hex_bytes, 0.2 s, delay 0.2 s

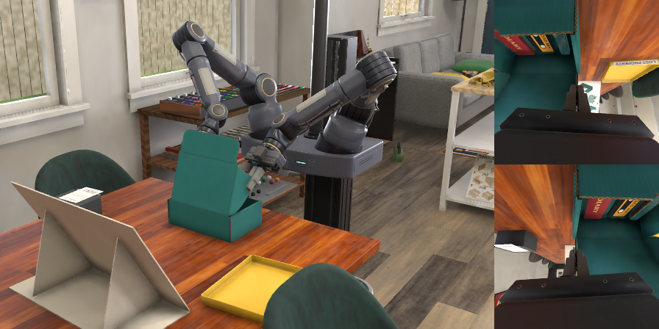R -185 588 1715, -39 62 -68, 88 4 -47, 2. L 6 586 1582, -51 63 -59, 73 -4 -68, 2. Base. Camera 734, 0 31 95, 100 0 0

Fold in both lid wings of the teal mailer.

8C2806815815649828FF68BE7FC80F7F16527DAFF6800800800
